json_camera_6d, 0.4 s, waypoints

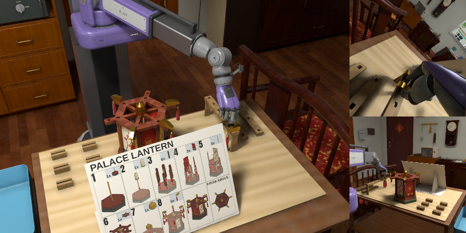R 198 10 1364, -7 75 66, 36 64 -68, 9, tips 16 36 124, 23 60 121, 4 60 121, -9 31 78, -18 32 70. Base. Camera 1803, -1 -77 -64
{"arm": {"position": [0.198, 0.010, 1.364], "rotation": [0.931, -0.187, 0.315, 0.359, 0.636, -0.683], "gripper": 0.009, "thumb": [0.016, 0.036, 0.124], "index": [0.023, 0.060, 0.121], "middle": [0.004, 0.060, 0.121], "ring": [-0.009, 0.031, 0.078], "little": [-0.018, 0.032, 0.070]}, "base": [0.000, 0.000, 0.000]}

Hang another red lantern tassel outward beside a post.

{"arm": {"position": [0.183, -0.021, 1.334], "rotation": [0.927, -0.139, 0.349, 0.357, 0.621, -0.698], "gripper": 0.000, "thumb": [0.016, 0.052, 0.118], "index": [0.021, 0.051, 0.119], "middle": [0.004, 0.051, 0.117], "ring": [-0.009, 0.031, 0.078], "little": [-0.018, 0.033, 0.071]}, "base": [0.000, 0.000, 0.000]}
